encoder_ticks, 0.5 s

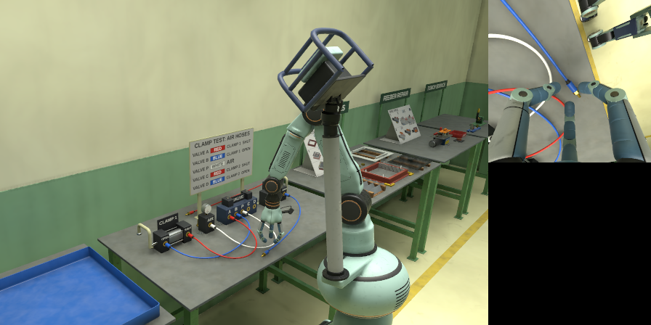R joints -19 12 140 -9 20 -99, 274 100 71, 1 0 -100, -59 81 -1, 33, tips 0 -25 147, 21 12 146, -21 12 147. Torso joints 254. Base. Camera -696 1291 932, 65 -68 -32, -72 -70 3
1835,2187,3636,1943,2273,920,33,0,-25,147,21,12,146,-21,12,147,254,0,0,2048

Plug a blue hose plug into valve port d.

1814,2206,3632,1934,2259,910,32,0,-25,147,22,12,147,-21,12,147,254,0,0,2048
